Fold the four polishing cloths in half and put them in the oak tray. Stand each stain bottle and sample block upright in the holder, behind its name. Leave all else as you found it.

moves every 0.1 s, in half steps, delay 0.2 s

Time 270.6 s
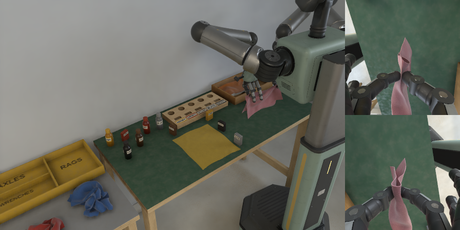C534 R642721639507599490540488409000t500481644i523577645m500499644r477577645e690618685 L597722620507599490461512591000t500508644i523422645m500490645r477423645e530622600

hold
hold
hold
hold
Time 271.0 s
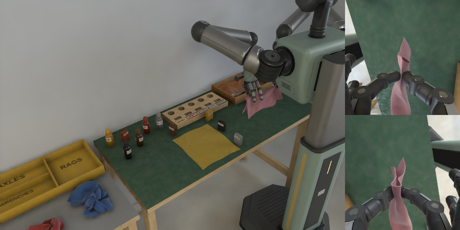C534 R642721639507599490540488409000t500481644i523577645m500499644r477577645e691618685 L598722621507599490461512591000t500508644i523422645m500490645r477423645e530622600

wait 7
R501500499
hold
R501500499500502500500
R499504499 L500504500
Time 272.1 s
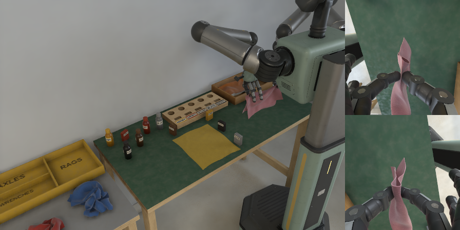C534 R642721639507599490540488409000t500481644i523577645m500499644r477577645e691618685 L597722621507599490461512591000t500508644i523422645m500490645r477423645e530622600

R499510499 L500510500
R499520501 L499520501
R497528503 L497528506
R496534507 L494534511
